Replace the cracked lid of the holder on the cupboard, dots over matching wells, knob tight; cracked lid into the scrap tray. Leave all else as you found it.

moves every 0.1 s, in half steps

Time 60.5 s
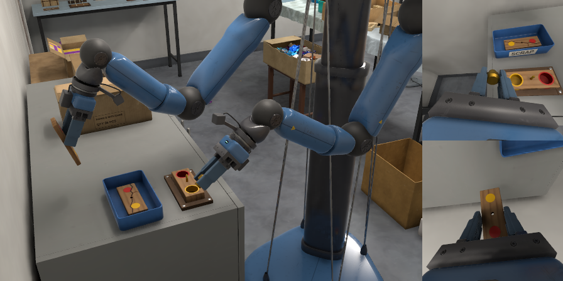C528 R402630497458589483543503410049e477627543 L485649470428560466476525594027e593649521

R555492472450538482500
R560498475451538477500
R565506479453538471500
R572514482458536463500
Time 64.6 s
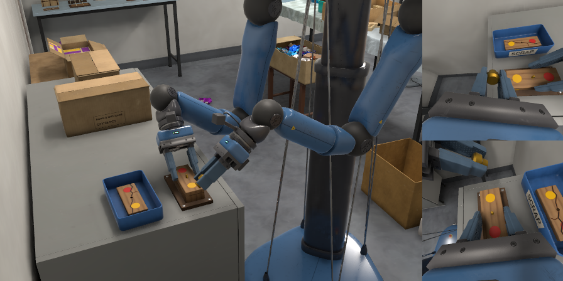C528 R476659494527569433407500463049e517658573 L486649470428560466476525594027e593649521

R500504502
hold
hold
hold
R500500500
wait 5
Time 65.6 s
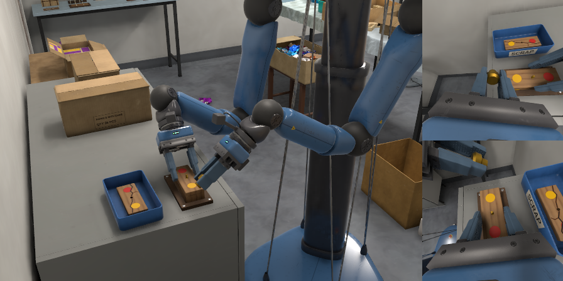C528 R476659494527569433407500463049e517658573 L486649470428560466476525594027e593649521

hold
hold
R500500500500500500517
hold
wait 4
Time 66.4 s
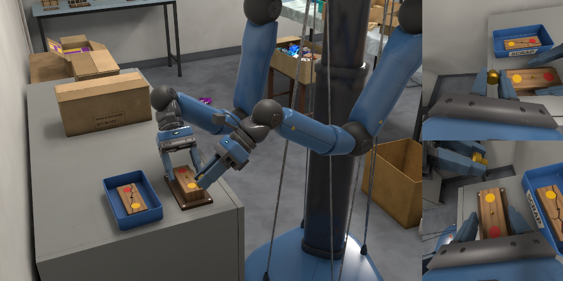C528 R476659494527569433407500463066e517658573 L486649470428560466476525594027e593649521

R500496502 L498500500501500498500
R495482512 L484506504504502493500
R488470526498504499500 L468510510508502483500
R473470548495512497500 L453516518514504472500
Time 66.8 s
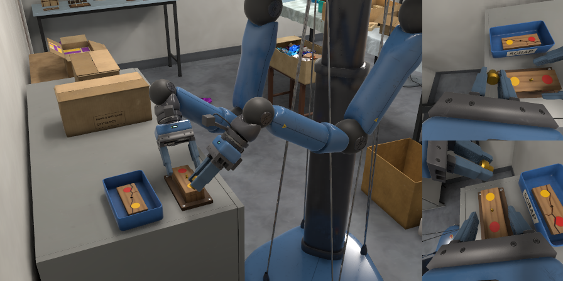C528 R474655498525568431406500465066e516657573 L481651471433568470480522595027e588646520

R464476569493518498500 L445516528519506460500
R459482585489526499500 L452512539521508451500
R461486590487530497500 L465506550522508449500
R469486582487528497500 L488500557522506447500
